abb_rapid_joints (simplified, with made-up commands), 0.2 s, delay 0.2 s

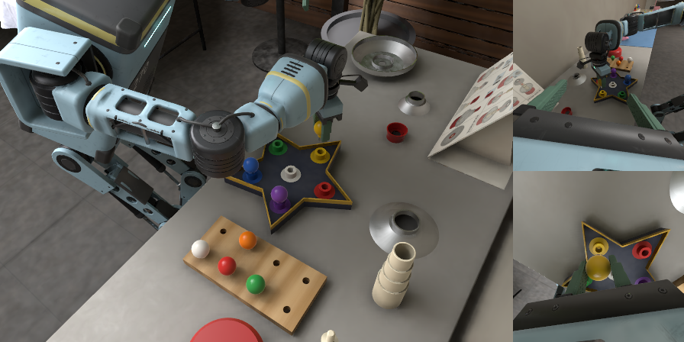R joints 109 15 -82 79 -100 93 -146, 558 -52 118, 0 0 -100, 49 -87 0, 38. L joints 79 41 -19 94 114 -83 116, 541 197 329, 8 -93 -35, -95 4 -32, 110. Torso joints 391. Base. Camera 603 -795 838, -19 62 -76, 98 20 -8
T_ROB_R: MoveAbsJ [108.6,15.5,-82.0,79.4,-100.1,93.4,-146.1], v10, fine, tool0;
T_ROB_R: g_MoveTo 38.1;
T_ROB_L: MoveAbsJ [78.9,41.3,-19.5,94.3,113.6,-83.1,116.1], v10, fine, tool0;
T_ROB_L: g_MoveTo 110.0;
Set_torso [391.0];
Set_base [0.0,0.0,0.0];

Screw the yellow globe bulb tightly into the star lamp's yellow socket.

T_ROB_R: MoveAbsJ [108.0,15.7,-82.2,79.5,-100.6,92.8,-146.1], v20, fine, tool0;
T_ROB_R: g_MoveTo 32.1;
Set_base [0.1,0.0,0.0];
